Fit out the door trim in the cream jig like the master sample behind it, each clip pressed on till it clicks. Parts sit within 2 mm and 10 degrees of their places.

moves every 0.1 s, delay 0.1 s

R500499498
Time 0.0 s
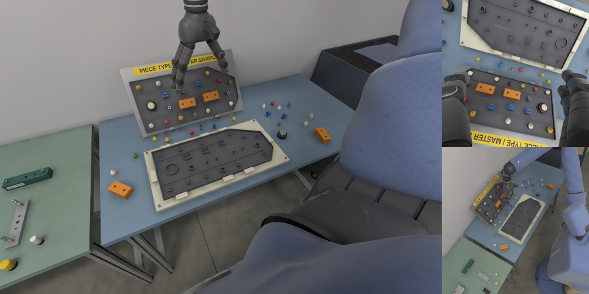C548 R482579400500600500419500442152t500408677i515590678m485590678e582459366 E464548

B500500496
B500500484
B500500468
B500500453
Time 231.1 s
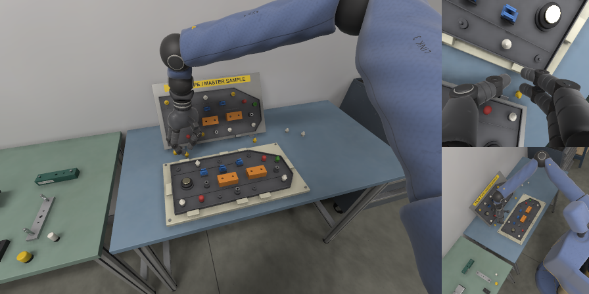C543 R459631392494600495418492443015t500481676i515518678m485518678e567513371 E498543

R471511520501508500500
R481518513501508500500
R490520507501508501500
R496516502501506501500
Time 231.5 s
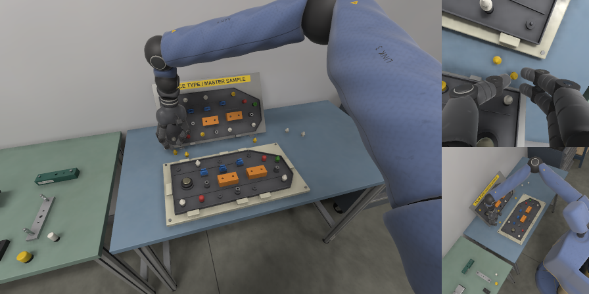C543 R447636401494600495412492453015t500481676i515518678m485518678e554518373 E498543

R498510500501504500500
R499504499501502500500
Re499500500
R499499499
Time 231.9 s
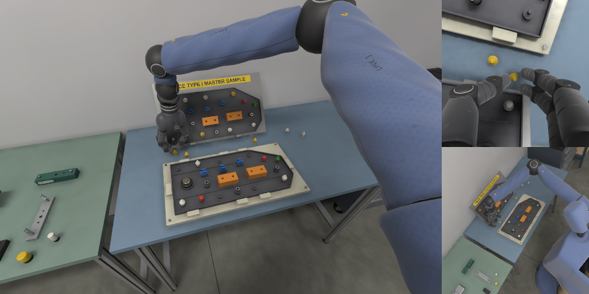C543 R446641402493600497409492459015t500481676i515518678m485518678e553522374 E498543

hold
R499500499
R499503499
R499508499
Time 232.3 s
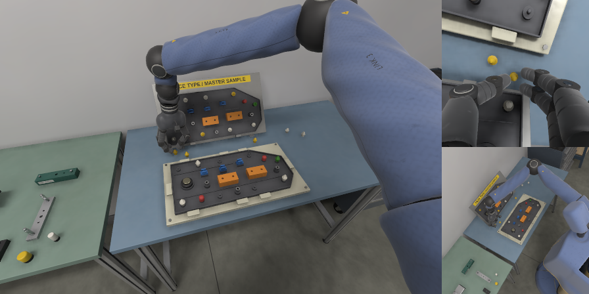C543 R446641402493600497409492458015t500481676i515518678m485518678e553522374 E498543

R499511499
R499512499t500504500i500497500m500496500
R499509499t500505500i500496500m500495500
R499505499m500495500
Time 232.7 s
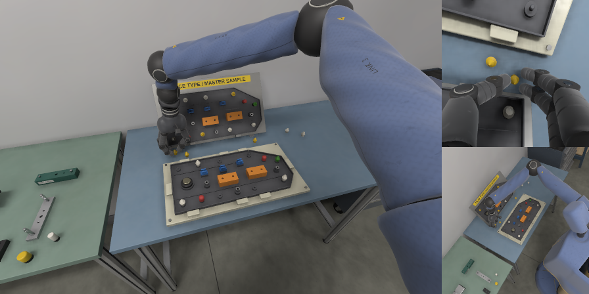C543 R446646402493600497409492458011t500483676i515517678m485516678e552525375 E498543

R499502499t500505500i500496500m500495500
Rt500505500i500496500m500495500
Rt500499500i500496500m500499500
Ri500496501
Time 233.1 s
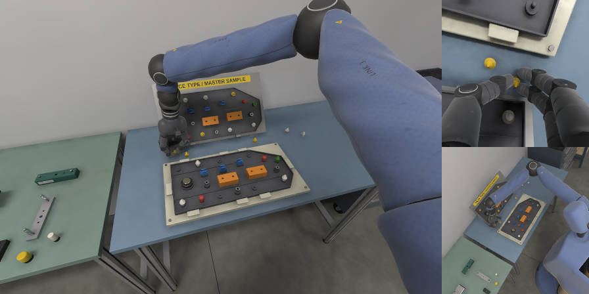C543 R446647402493600497409492458003t500487677i515513678m485513679e552526375 E498543

Ri500496500m500500499
R499499499t500501500i500501500m500498500
R499496499t500505499i500499499m500496499
R499493499t500506498i500499499m500495499
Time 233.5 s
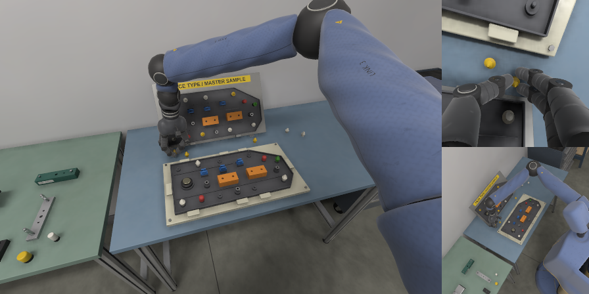C543 R446647402493600497409492458003t500485676i515509678m485513678e552526375 E498543

R499487499i500498499m500495498
R499482499i500498499m500495498
R499482499
R500486498
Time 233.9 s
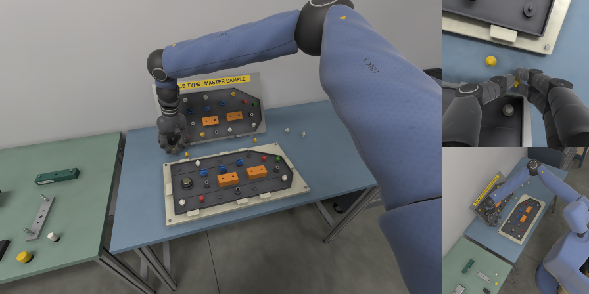C543 R446642402493600497409492458000t500488676i515508677m485512678e553522374 E498543

R500492498m500495498
hold
hold
hold
hold
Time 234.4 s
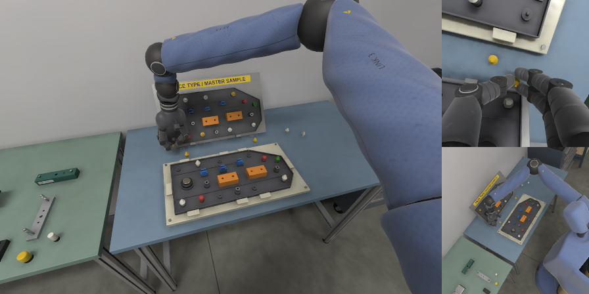C543 R446639402493600497409492458000t500488676i515507677m485512678e553521374 E498543

R500493499
R502487499
R511482498e511488497
R521482496
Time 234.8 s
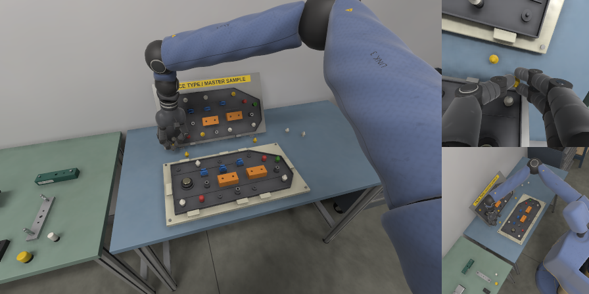C543 R447636402493600497409492458000t500488676i515508677m485511678e556518373 E498543

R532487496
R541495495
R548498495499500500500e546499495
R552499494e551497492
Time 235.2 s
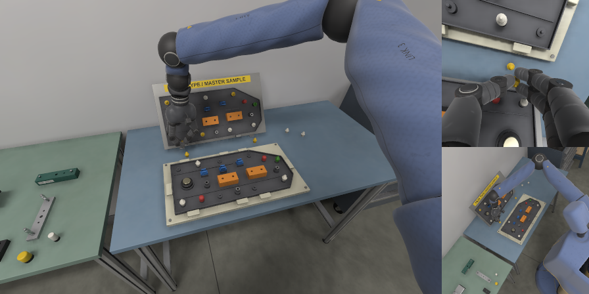C543 R459632401493600497409492458000t500488676i515507677m485511678e567516372 E498543

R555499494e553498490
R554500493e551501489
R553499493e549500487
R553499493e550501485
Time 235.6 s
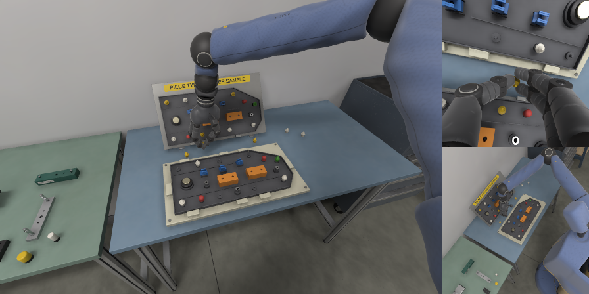C543 R485632398492600497409491459000t500490675i515507677m485509677e594515366 E498543

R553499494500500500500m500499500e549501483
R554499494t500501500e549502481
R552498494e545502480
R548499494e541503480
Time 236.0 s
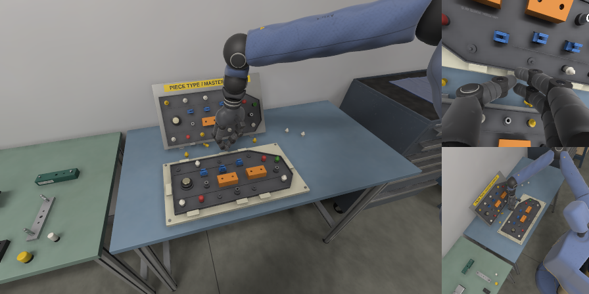C543 R507633396491600497409491458000t500491675i515507677m485507677e614515358 E498543

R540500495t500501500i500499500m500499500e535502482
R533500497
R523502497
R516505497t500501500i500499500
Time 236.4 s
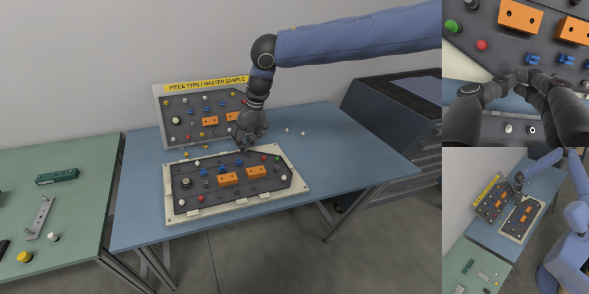C543 R523633395491600497410491458000t500492675i515507677m485507677e626516351 E498543

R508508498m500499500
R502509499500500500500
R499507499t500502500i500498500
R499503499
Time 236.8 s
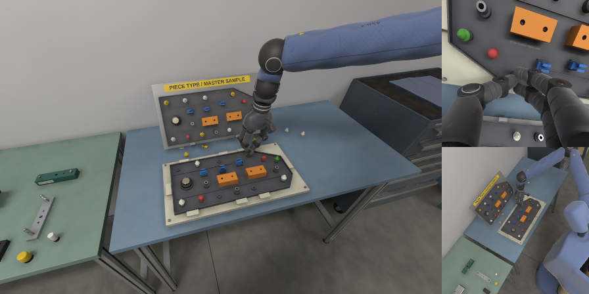C543 R526636394492600497409491458000t500492675i515507677m485507677e627518351 E498543

R499500499m500498499
Rt500502499i500498499
R499497499t500500499i500499500m500499500
R498492499502499502500t500497500i500503500m500503500
R495487501503498504500t500491501i500509501m500508501
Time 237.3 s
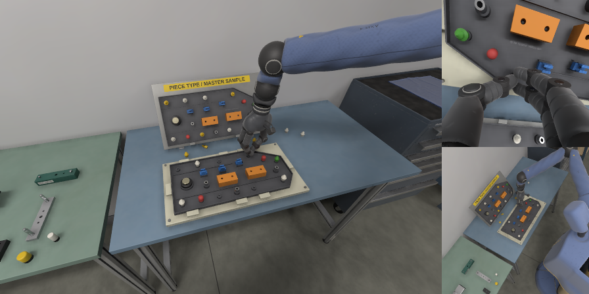C543 R526637394491600497410491458000t500492675i515506677m485507677e629518350 E498543

R487486504505498506500t500489502i500512501m500511501
R477489507506497508500t500491501m500509501
R465494512506496509500i500505500
R458498517506496509500e491510509
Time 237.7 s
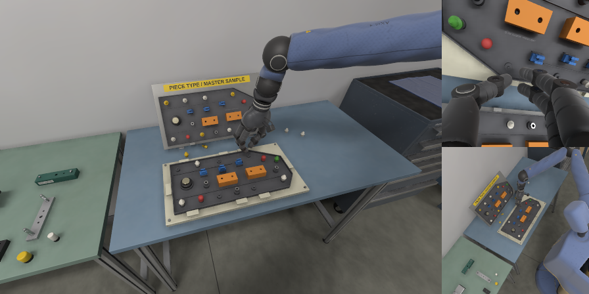C543 R520632397482598504412486454014t500481677i515517678m485517678e630520350 E498543

R452499519507497509500m500501500e484511513
R450498520507497509500e483512514
R451498519507497509500e484515514
R453500518508497509500e487516512
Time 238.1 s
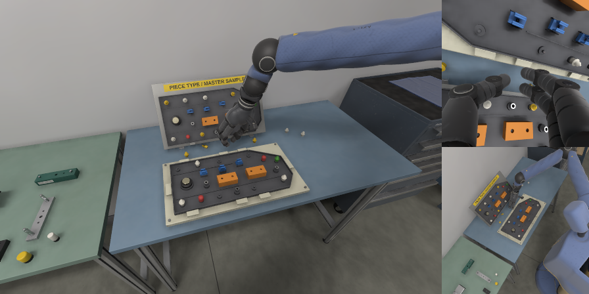C543 R502632404472595510416480449016t500480677i515518678m485518678e624522354 E498543

R459504516508497509500
R466510513508497509500
R478517508508497509500
R488520504507497509500
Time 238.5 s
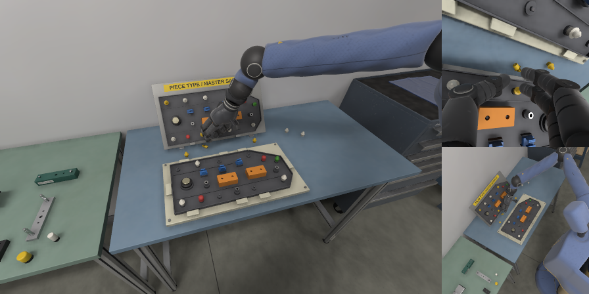C543 R485634412460590517421476443016t500480677i515518678m485518678e619529359 E498543

R496517501506498507500
R499510500505499505500
hold
R499501498
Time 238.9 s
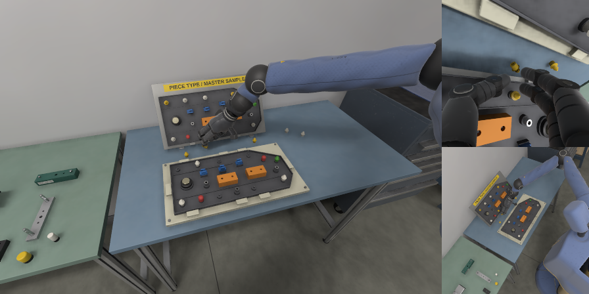C543 R482641413451584523426474438016t500480677i515518678m485518678e623539358 E498543

R499499499500500501500
hold
hold
R499499499
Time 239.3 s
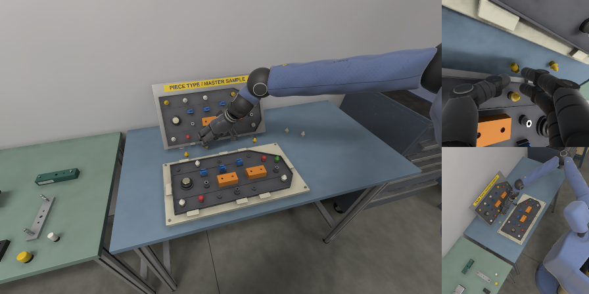C543 R482641413450584523426473438016t500480677i515518678m485518678e624540358 E498543

hold
hold
R499500499
hold
R499499499
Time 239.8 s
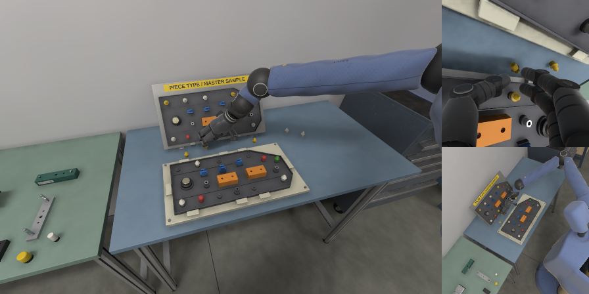C543 R482642413450583523426473438016t500480677i515518678m485518678e624540358 E498543

hold
hold
R498501500
R497505500500499500500e497503502
R495509501e496504503
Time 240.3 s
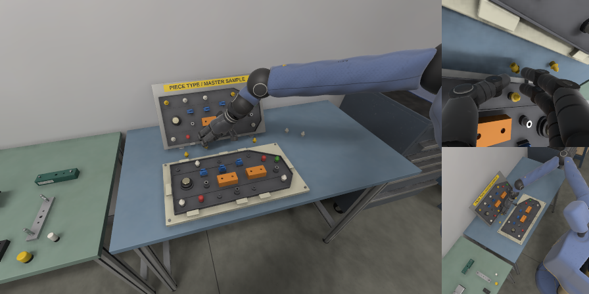C543 R481642413450583523426473438016t500480677i515518678m485518678e624540358 E498543

R495510501
R495511501
R496509501
R497507500
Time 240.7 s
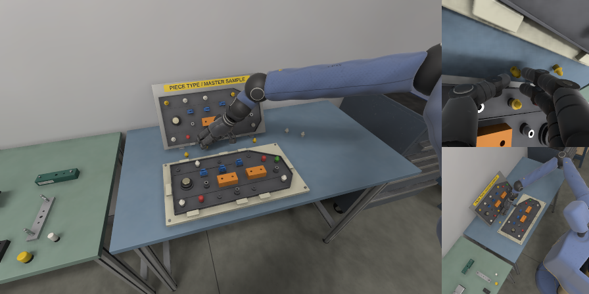C543 R480647414450584522427473438016t500480677i515518678m485518678e622543360 E498543

R498504499
R498504498
Rt500503501i500495500m500495500
hold
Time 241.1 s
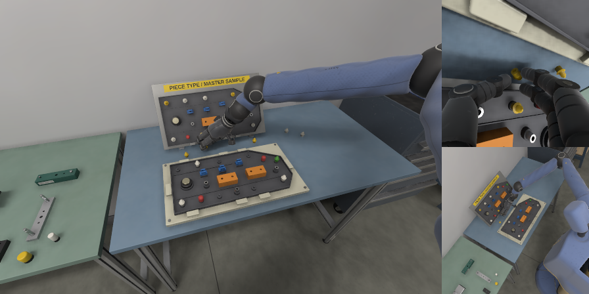C543 R479648415450583523427473438014t500482676i515518678m485518678e621543360 E498543

Rt500503501i500495500m500495500
Rt500503501i500495500m500494500
Rt500503501i500495500m500495500
Rt500498501i500499500m500494500
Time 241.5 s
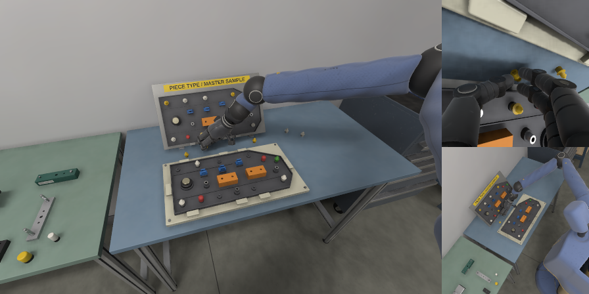C543 R479648414450583523427473438003t500487676i515514678m485512678e621544360 E498543

Rt500501499i500498499m500499499
Rt500503498i500496498m500498498
hold
R499502499t500504499i500495499
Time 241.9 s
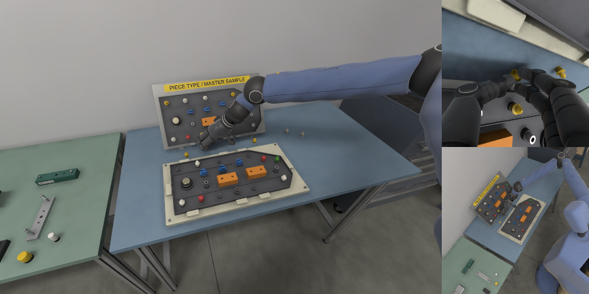C543 R479649414449583522427472438000t500488676i515513678m485508677e621544360 E498543

hold
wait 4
R500500499
R500498498
R501495498m500499500
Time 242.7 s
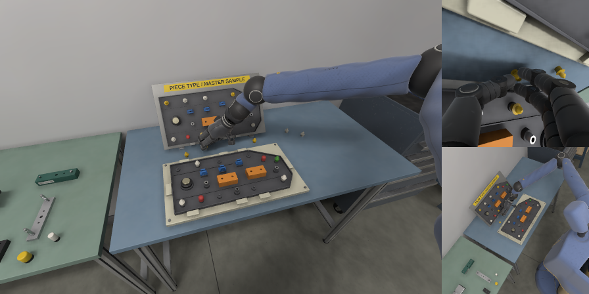C543 R479648414449583522427472438000t500489676i515514679m485508677e622544360 E498543

R501491497i500494498
R502488497t500501500i500496499m500500501
R502487497
R503486498
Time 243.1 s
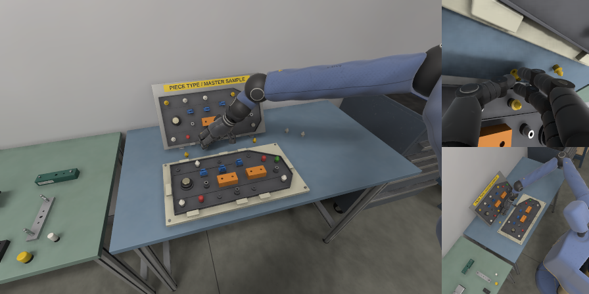C543 R480645414450583523427473438000t500488676i515512679m485507677e623542359 E498543

R503485498t500503499
R502487498e503492497
R501489498
R500493498
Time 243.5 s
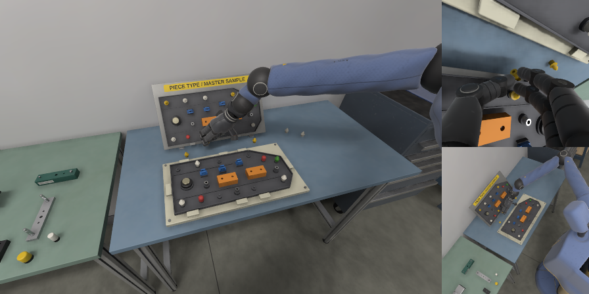C543 R482640413450583523427473438000t500489676i515512679m485508678e624538357 E498543

hold
hold
hold
hold
R500493499
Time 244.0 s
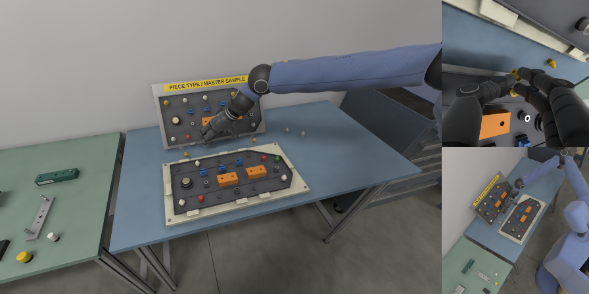C543 R482639413450583522427473438000t500489676i515512679m485508678e625537357 E498543

R503487499500499500500
R513485498500498500500
R523489497500497500500
R536494497500497500500e530499480
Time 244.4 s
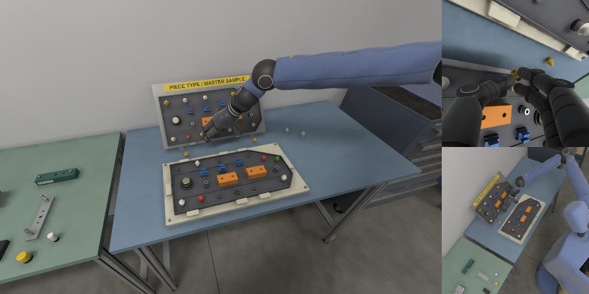C543 R487634413449583521428473436000t500489676i515512679m485508678e630536354 E498543

R544498497500497499500e535500476
R551499496500497499500e537501472
R554499496e540503468
R554499496500498500500e540504466
